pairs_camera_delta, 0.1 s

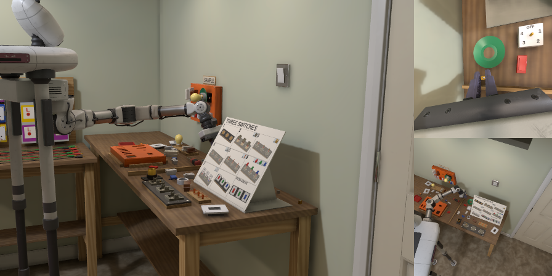R 57 69 2056, 35 93 -12, -82 24 -53, 11. Base. Camera 1348, 1 -99 -17

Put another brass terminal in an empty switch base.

position x=-39 y=+6 z=-40 rotation rx=+2.9 ry=+6.7 rz=+2.8 grip=-3 | base forward=+0 left=+0 turn_left=+0.0
